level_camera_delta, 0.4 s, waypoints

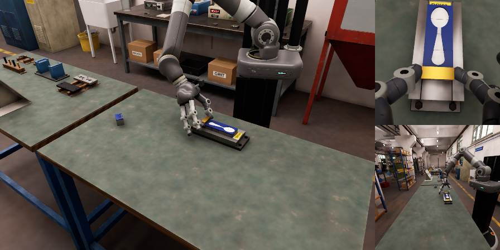R 65 643 986, 55 75 -36, -55 0 -83, 42, tips 0 -34 175, 30 95 176, 0 32 178, -30 95 176. Camera 708, -1 56 83, 100 2 0

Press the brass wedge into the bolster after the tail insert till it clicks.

R500512500500500500486t500523492m500464486r500501499
